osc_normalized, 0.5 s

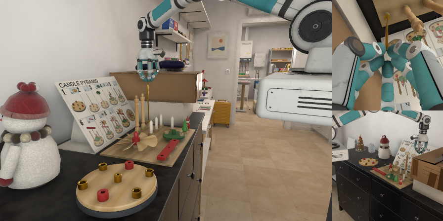R 732 -209 1218, 0 0 -100, 86 50 0, 13, tips 0 -18 146, 13 -5 146, 8 11 146, -8 11 146, -12 -5 145. Base. Camera 113 638 1291, 50 -84 -22, -86 -52 0

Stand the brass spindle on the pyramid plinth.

[0.010, -0.011, -0.254, 0.000, 0.001, -0.014, 1.00, 0.000, 0.058, -0.018, -0.070, 0.024, -0.037, -0.043, -0.055, -0.036, 0.043, -0.055, -0.036, 0.071, 0.024, -0.037, 0.000, 0.000, 0.000]
